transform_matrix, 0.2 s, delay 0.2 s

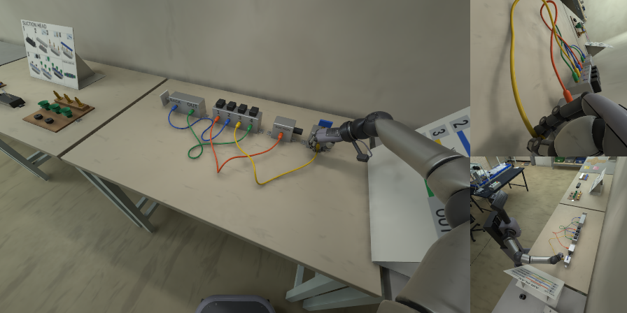R 595 -298 896, 25 -2 -97, 34 94 7, 6, tips 15 27 105, 19 43 105, 8 47 106, -9 36 48. Base. Head 0 49. Camera 127 -1 1386, 66 0 -75, 0 -100 0
matrix: -0.907 0.337 0.252 0.595 0.342 0.939 -0.022 -0.298 -0.245 0.066 -0.967 0.896; gripper: 0.006; thumb: 0.015 0.027 0.105; index: 0.019 0.043 0.105; middle: 0.008 0.047 0.106; ring: -0.009 0.036 0.048
base: 0.000 0.000 0.000
head: 0.002 0.850

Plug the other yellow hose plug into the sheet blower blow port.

matrix: -0.906 0.339 0.255 0.609 0.344 0.939 -0.024 -0.307 -0.247 0.066 -0.967 0.895; gripper: 0.000; thumb: 0.016 0.057 0.091; index: 0.016 0.030 0.099; middle: 0.004 0.032 0.098
head: 0.003 0.850
